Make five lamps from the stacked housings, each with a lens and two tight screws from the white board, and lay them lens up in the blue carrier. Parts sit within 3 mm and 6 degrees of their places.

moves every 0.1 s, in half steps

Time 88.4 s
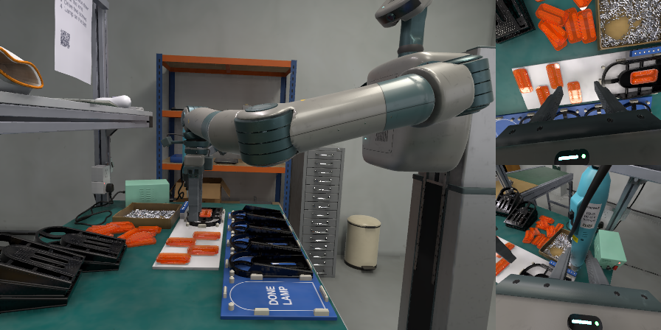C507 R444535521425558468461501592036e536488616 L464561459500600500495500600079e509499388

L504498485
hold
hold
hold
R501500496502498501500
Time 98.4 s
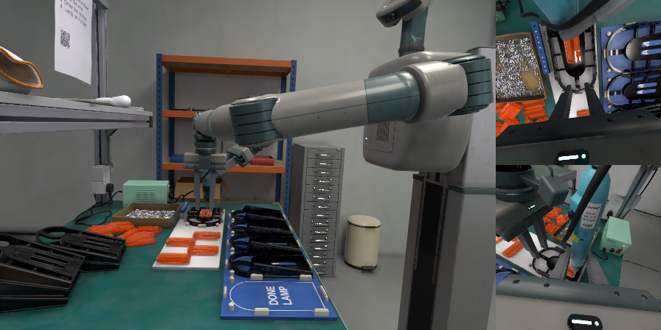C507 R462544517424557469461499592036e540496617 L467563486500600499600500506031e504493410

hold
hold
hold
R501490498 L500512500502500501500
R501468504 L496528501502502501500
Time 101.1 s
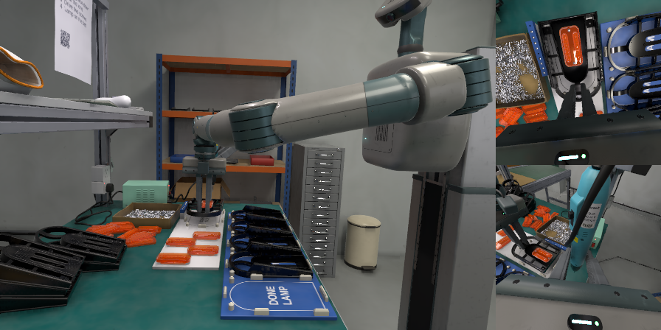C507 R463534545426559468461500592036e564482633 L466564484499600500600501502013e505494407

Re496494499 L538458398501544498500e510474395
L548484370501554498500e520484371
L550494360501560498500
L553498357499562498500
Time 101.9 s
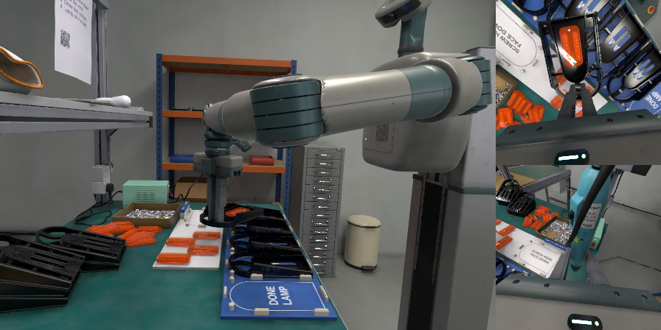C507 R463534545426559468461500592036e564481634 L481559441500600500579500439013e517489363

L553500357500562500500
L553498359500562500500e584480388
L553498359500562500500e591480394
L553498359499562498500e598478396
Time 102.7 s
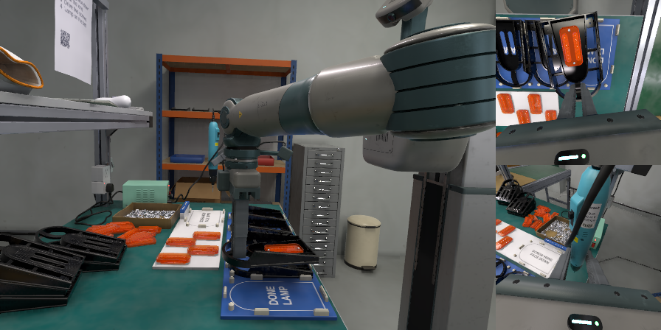C507 R463534544426559468461500592036e564481634 L498560393500600500517500402013e551483326

L523530444498524499500
R502496501 L511526476
hold
L502504499500502500500
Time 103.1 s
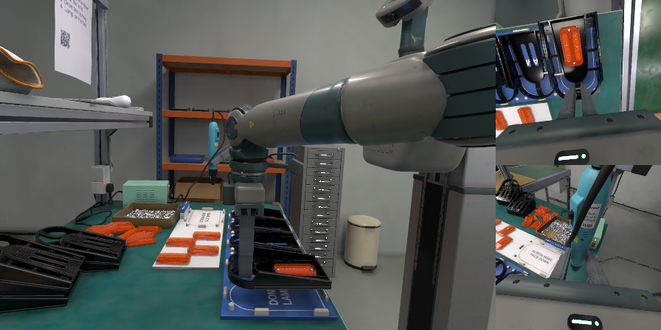C507 R463534544426559468461500592036e563481633 L501564386500600500507500400013e556484323

hold
hold
hold
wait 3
L501496502
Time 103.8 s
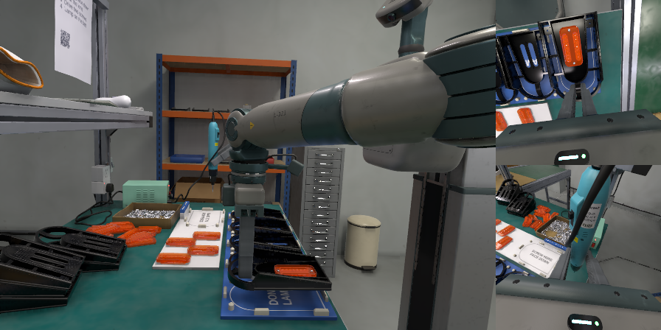C507 R463534544426559468461500592036e563481633 L501565386500600500506500400013e557484322

hold
hold
L502498501
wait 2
L505512497
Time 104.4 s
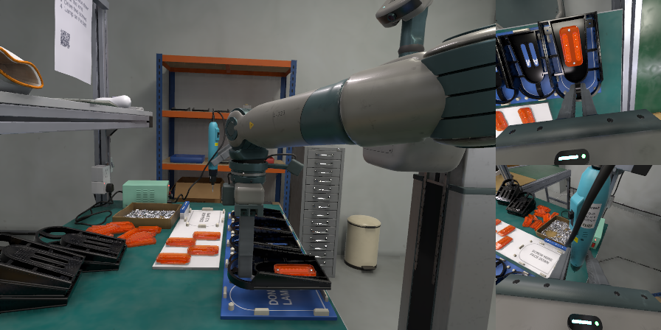C507 R463534544426559468461500592036e563481633 L501565386500600500506500400013e556484323

L505528495
L505540495
L503542497
L502536499
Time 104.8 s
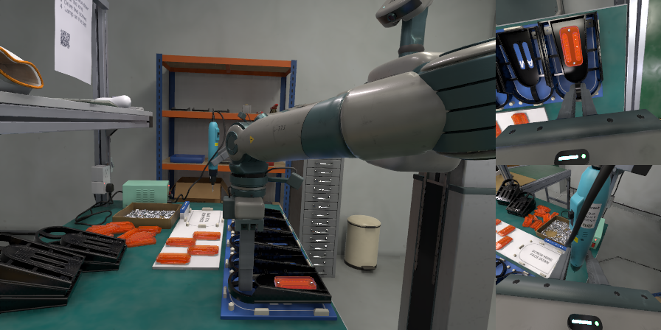C507 R463534544426559468461500592036e563481633 L501572385501600500506500400013e556487323

L502528499
L502516499
L504508501
hold
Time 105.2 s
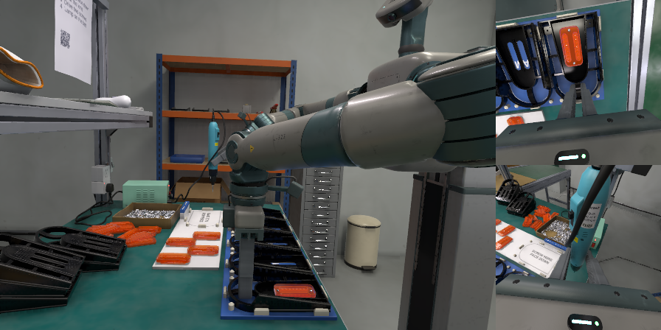C507 R463534544426559468461500592036e563481633 L501574385500600500506500400013e556488323

hold
L502500501501500498518
hold
hold
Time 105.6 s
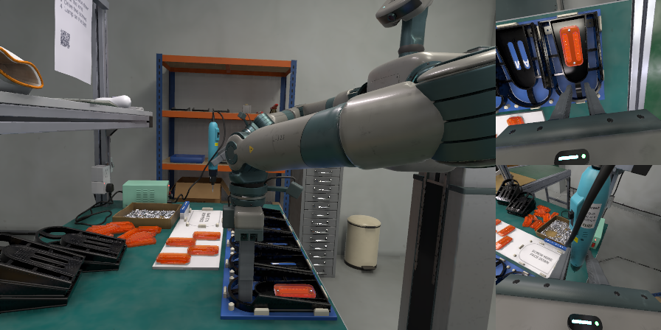C507 R463534544426559468461500592036e563481633 L501575385501600500506500400031e556489323

hold
L502488499
L502468499
L503444505
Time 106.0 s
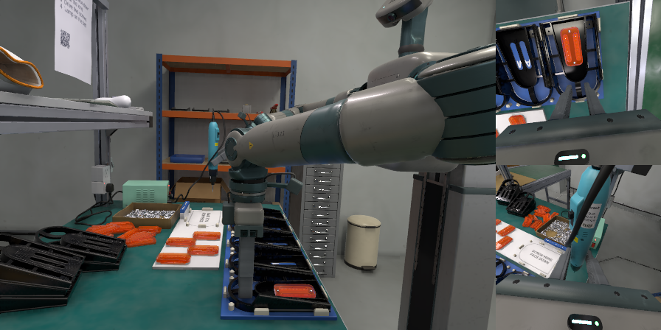C507 R463534544426559468461500592036e563481633 L501572385501600500506500400031e556488323

L502424517e487468503
L498426545e464470517
L496450586
L493478618
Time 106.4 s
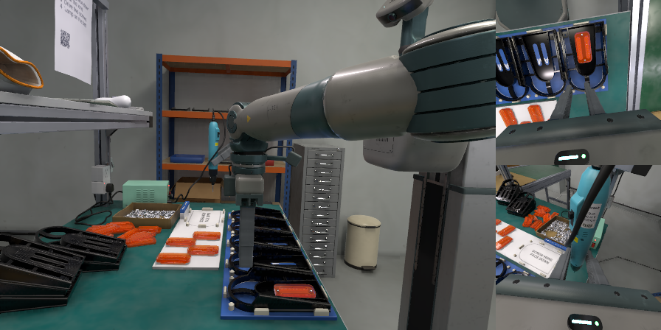C507 R463534544426559468461500592036e563481633 L501561395501600500506500400031e552483325

L491494632
L492510616
L497528582
L501544544
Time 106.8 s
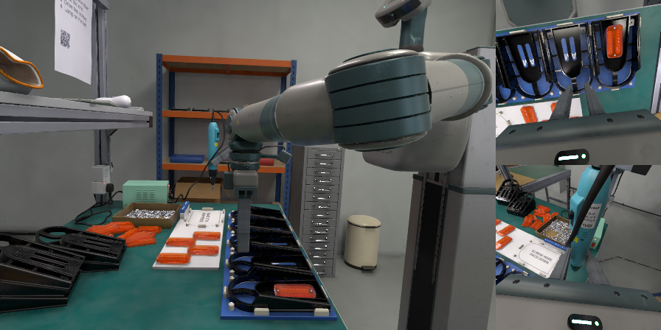C507 R463534545426559468461500592036e563481633 L499564414501600500506499400031e537487337

L504550518
L503550505501500502500
L502546501
L502536501
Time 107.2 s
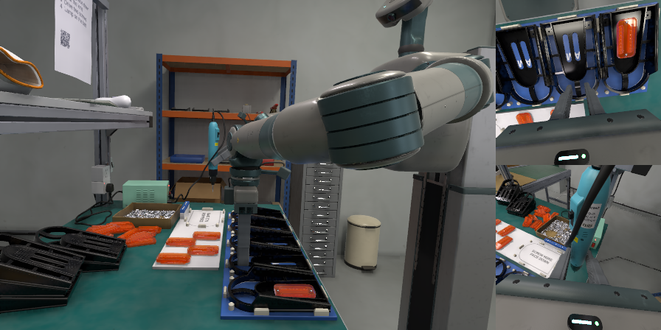C507 R463534544426559468461500592036e563481633 L499573415501600500506500400031e536492339

L501520498
hold
hold
hold
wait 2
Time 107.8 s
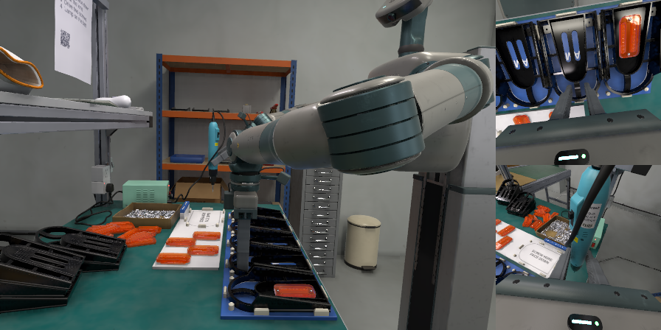C507 R463534544426559468461500592036e564481634 L499575415500600500506500400031e536494339

L502498499500500500469
hold
hold
hold
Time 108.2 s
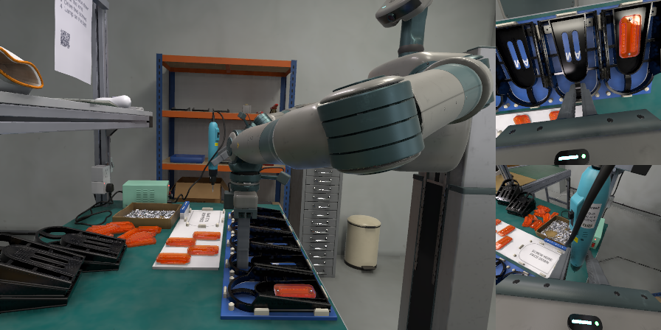C507 R463534545426559468461500592036e564481634 L499575415500600500506500400013e536494340

L503486497
L503464497
L498436506500496500500e487464503
L492414521500486500500
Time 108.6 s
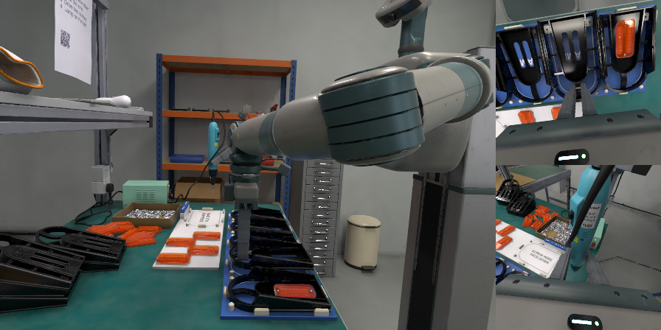C507 R463534544426559468461500592036e563481634 L499568415500600500508500400013e536491339

L478418550500468500500
L463448583500448500500
L450478607500432500500
L445494620500424500500
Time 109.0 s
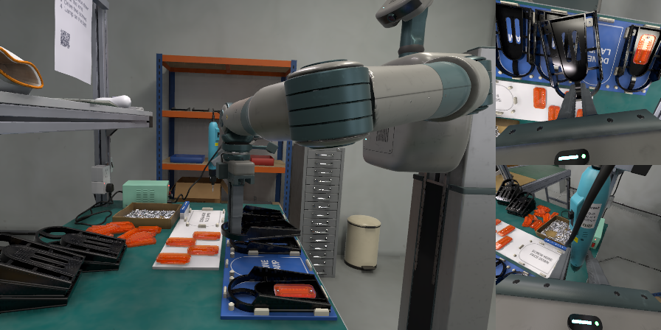C507 R463534544426559468461500592036e563481633 L492560430500600500539500408013e526488349

L442496623500422500500
L444496624500420500500
L444498622501420502500e438508622
L444498624501420502500e446508624
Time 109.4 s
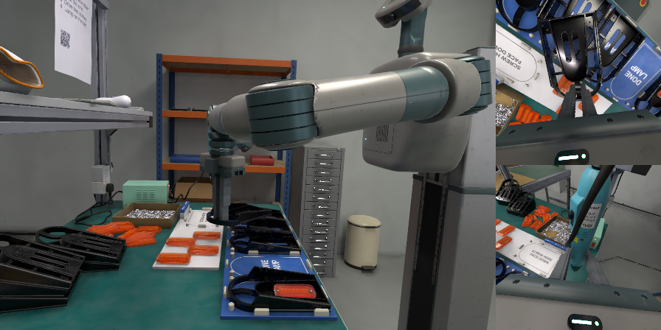C507 R463534545426559468461500592036e563481634 L482560452501600500577499436013e514490370

L442498621501420502500
L442496623501420502500
L444498622501422502500
L445500620501424502500
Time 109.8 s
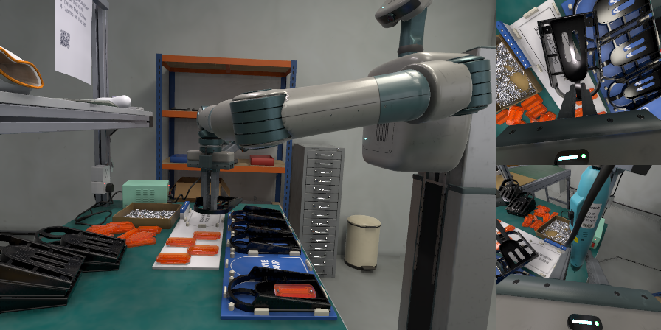C507 R463534545426559468461500592036e563481633 L472560473501600500598499479013e507492392

L454510602501434502500
L467526570501454502500
L484532535501474502500
L495522511
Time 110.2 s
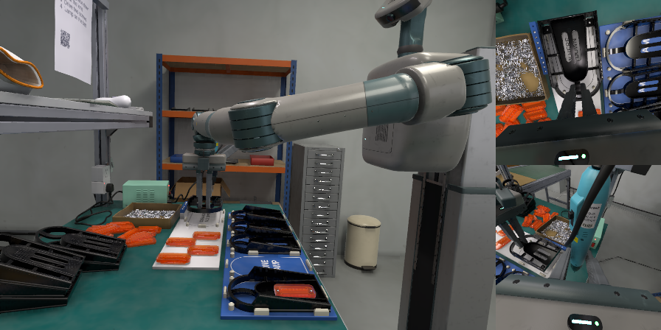C507 R463534545426559468461500592036e563481633 L466564485500600500600500506013e505495409

hold
hold
hold
hold
hold
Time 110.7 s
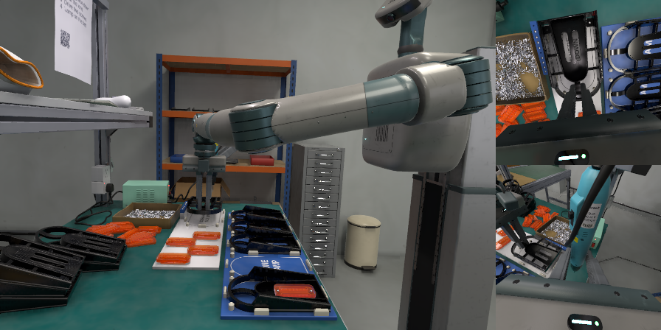C507 R463534545426559468461500592036e563481633 L466565485500600500600500506013e505495409

hold
L503496497
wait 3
L502512499
L502528499500502500500
L502540499
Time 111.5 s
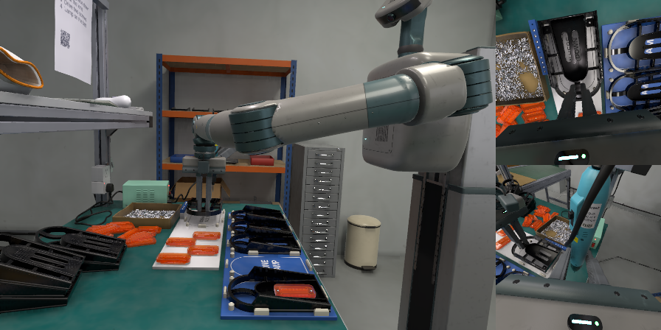C507 R463534545426559468461500592036e563481633 L466567485500600500600500506013e505497409

L502540499
L503534497
L503528497499500502500e502510509
hold
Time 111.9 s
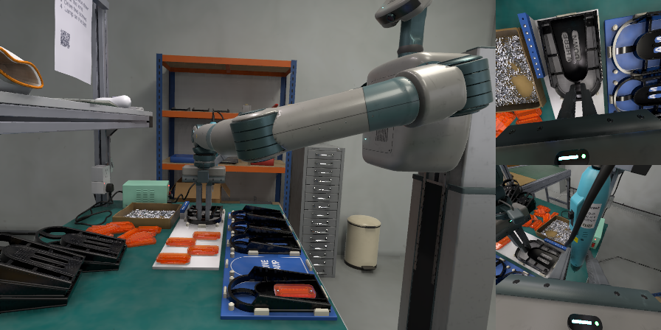C507 R463534545426559468461500592036e563481633 L466573485500600500600500505013e506500410

L502506499
hold
hold
L502498499500500500518
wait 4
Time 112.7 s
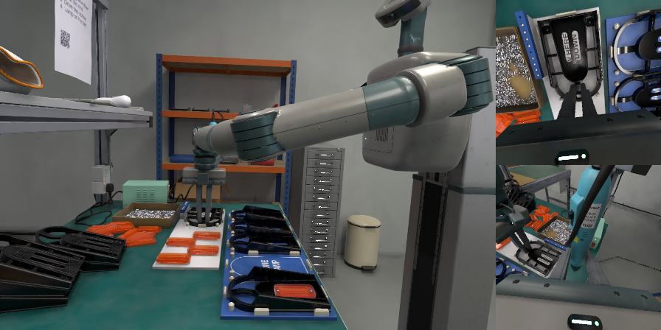C507 R463534545426559468461500592036e563481633 L466575485500600500600500505013e506500410

hold
hold
hold
L502488499
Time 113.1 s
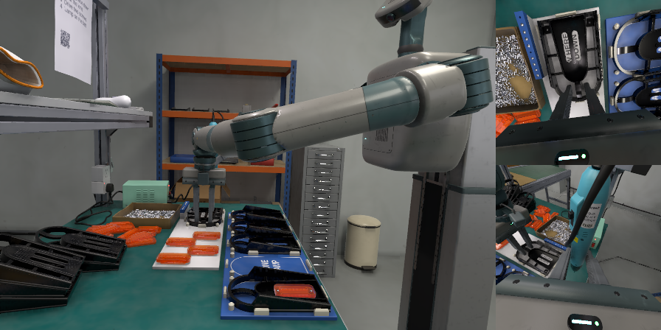C507 R463534545426559468461500592036e563481633 L466575485500600500600500505031e506500410

L502468499
L503444490
L506422477
L514426450
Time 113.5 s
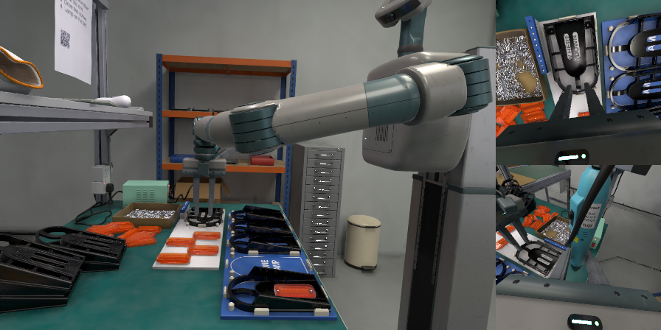C507 R463534545426559468461500592036e563481633 L466565483499600500600501505031e505496408

L524448411
L530472382
L533486368e525494378
L531498386e526496397
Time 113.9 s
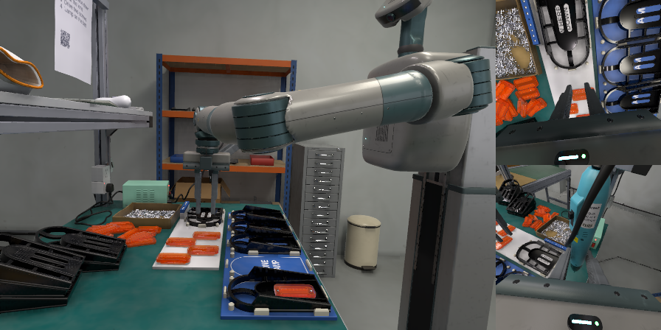C507 R463534544426559468461500592036e563481633 L471560464499600500600501505031e508494389

L524508417
L517516453499500498500
L508516477
L504512493
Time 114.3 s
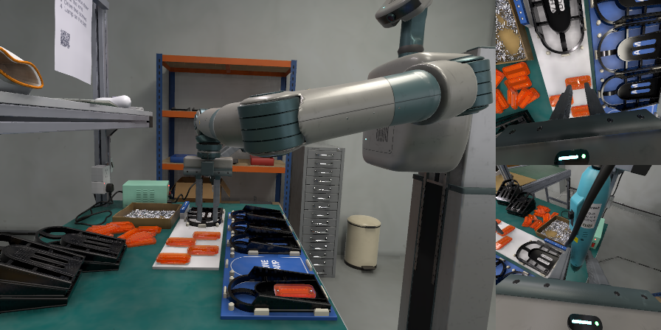C507 R463534545426559468461500592036e564481634 L473563456500600500600500505031e511494379

hold
L502500499
hold
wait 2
L502512499500500500540
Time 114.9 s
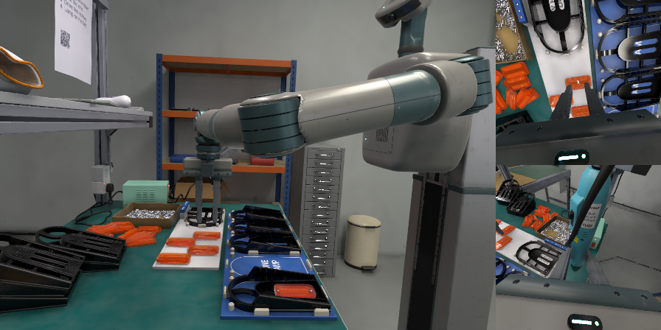C507 R463534545426559468461500592036e563481634 L473563456500600500600500505031e511494380

L501526496500500500540
L503538497500500500540
L501540496502500501518
L502536499
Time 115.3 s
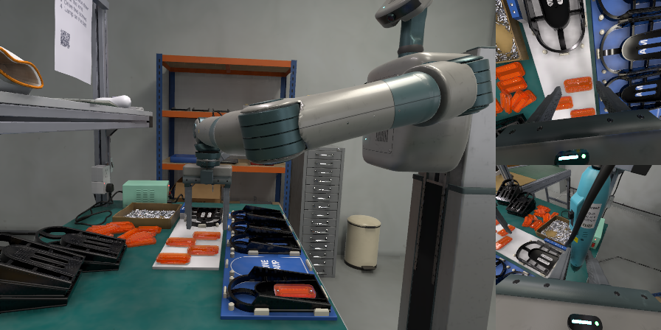C507 R463534545426559468461500592036e563481634 L473569456500600500600500505087e511498380

L502530499
L502518499
hold
hold
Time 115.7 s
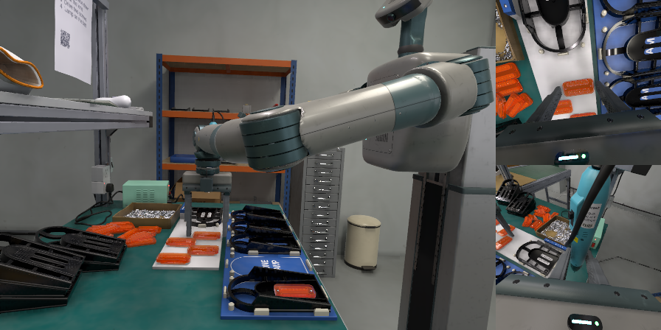C507 R463534545426559468461500592036e563481634 L473573456500600500600500505087e512500380

hold
L502498499500500500486
hold
hold
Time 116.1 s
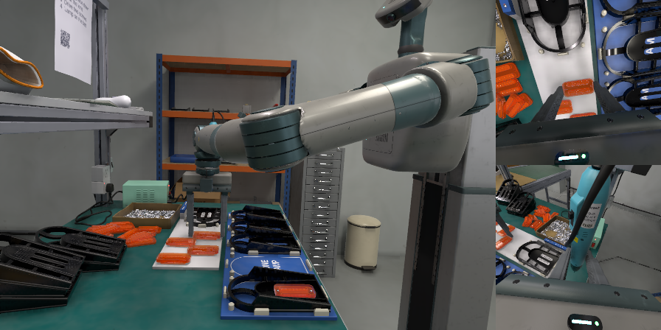C507 R463534545426559468461500592036e563481634 L473573456501600500600499505076e512500380

hold
L502494499499500502497
L502476499499500502506
L502452501500496500500
L499434518500482500500
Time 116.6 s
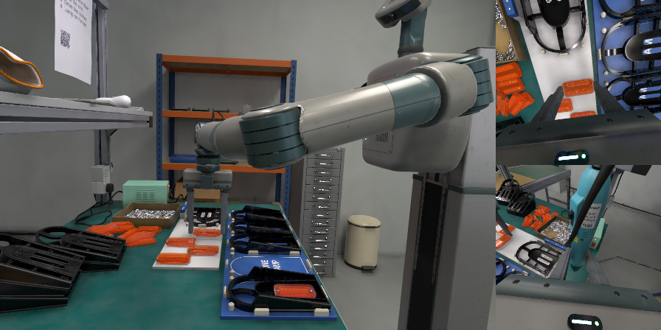C507 R463534545426559468461500592036e563481634 L473570456500600500600500506076e512498380

L496430538500466500500
L491450564500446500500
L489474580500432500500
L488492590500424500500e480506590
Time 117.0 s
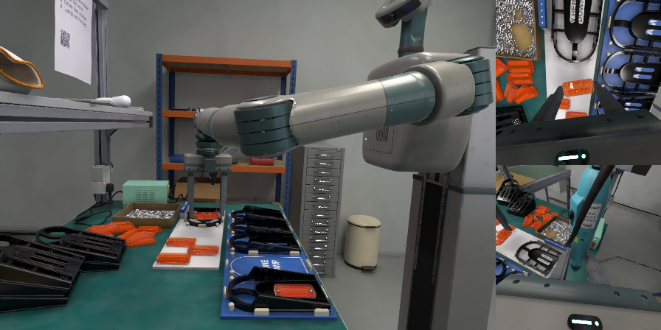C507 R463534545426559468461500592036e564481634 L471561465500600500594500533076e508495389

L488498592500422500500e483506595
L488498592499422502500e487506596
L490500592501422502500e491510595
L490500592501422502500e495510596
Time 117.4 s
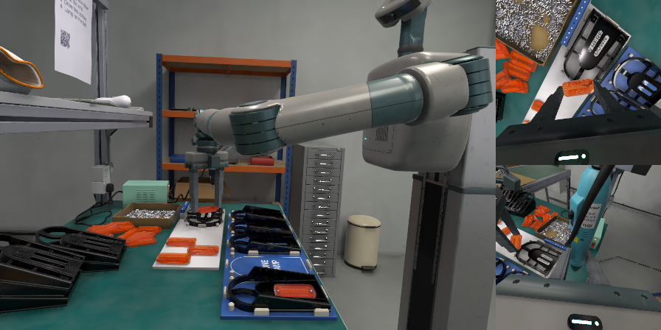C507 R463534545426559468461500592036e563481633 L469561482501600499569500573076e506496405

L488498592501422502500e498508599
L488498592500422500500e501502604
L488498590500422500500
L489500586499424502500
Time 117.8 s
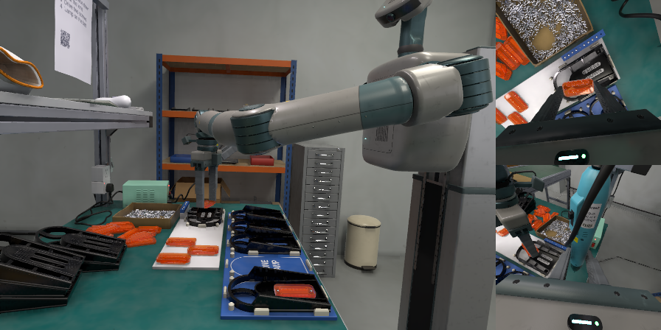C507 R463534545426559468461500592036e563481633 L467562498501600499528500596076e505497423

L489504578501432502500
L494518554501452502500
L497532528501474502500
L500532508
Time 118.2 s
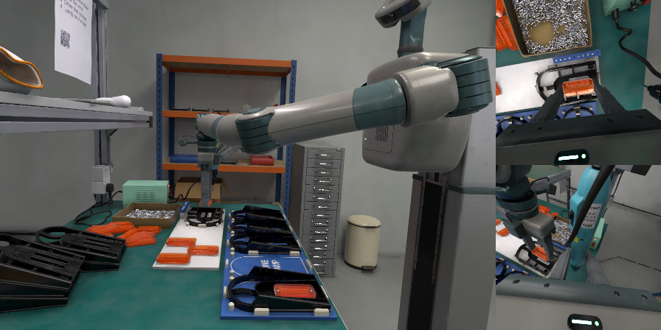C507 R463534545426559468461500592036e563481633 L465564509501600500496500600076e507498435

L504522501
L502508499
hold
hold
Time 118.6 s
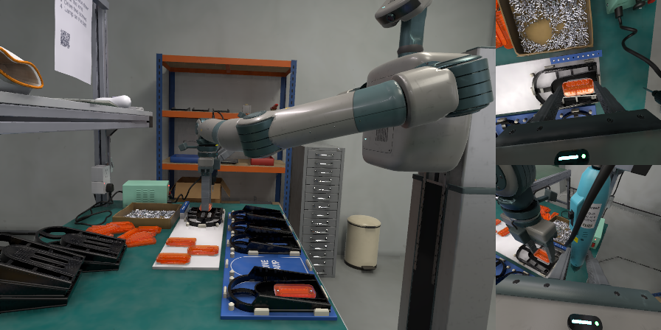C507 R463534545426559468461500592036e563481633 L465568509500600500495500600076e508500435

hold
L505508497
L507520498501498502500
L507528498
L505526497
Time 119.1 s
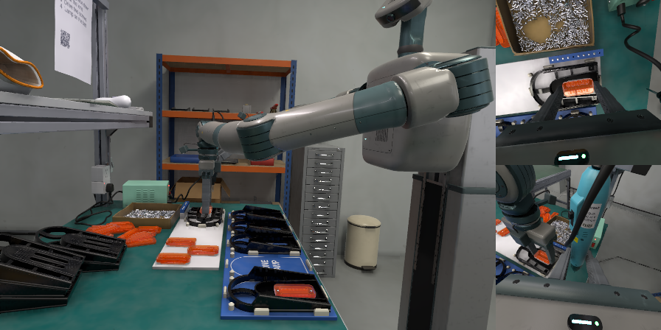C507 R463534545426559468461500592036e563481633 L465571509499600500494500600076e509502435

L502516499
hold
hold
hold
L502498499500500500510
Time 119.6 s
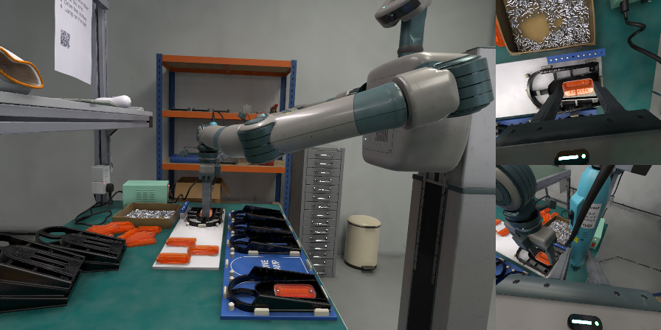C507 R463534545426559468461500592036e563481633 L465573509499600501494499600076e509504435

L502498499500500500503
L502486499
L502468501
R496494491 L502446486
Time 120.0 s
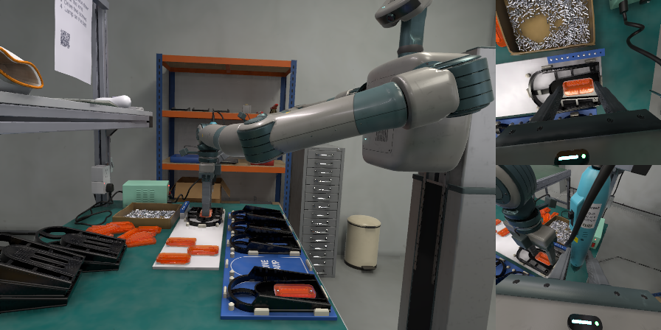C507 R463534545426559468461500592036e563481633 L465571509499600500494500600079e509503435

R486494474 L502434461e483466462
R468494448 L501442426
R449496422 L502462387
R433496403 L501482359
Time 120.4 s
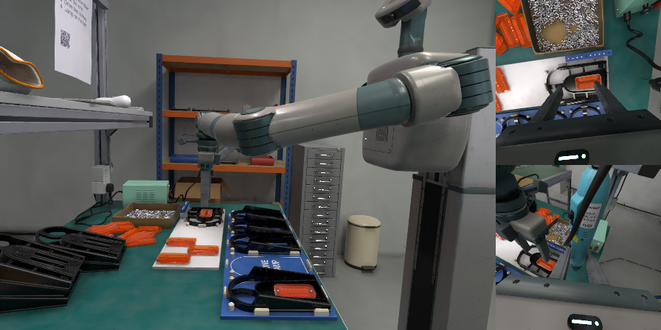C507 R458534538426559468461500592036e554484629 L465562499499600500494499600079e506499423

R425496395 L502492347499500498500
R433496403 L500496345
R449496422e422512437 L501496349e516500372
R468496450 L503496364
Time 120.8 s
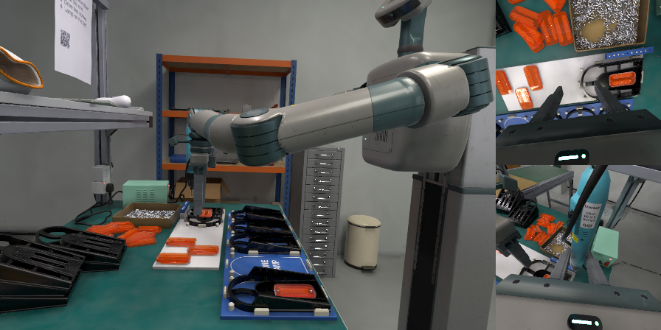C507 R446535521426559468461500592036e537487617 L464561473499600500494500600079e507500399

R486498475 L504494393
R498502491 L505494429
R502500499 L502496463
hold
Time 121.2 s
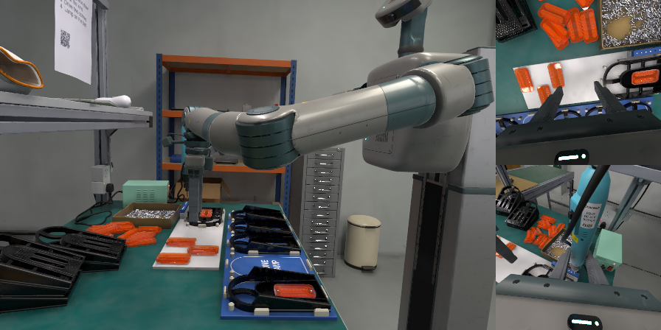C507 R444535518425559468461500592036e534488614 L464561458499600500494500600079e510500386

hold
R502494499499500502500
hold
hold
R501500498
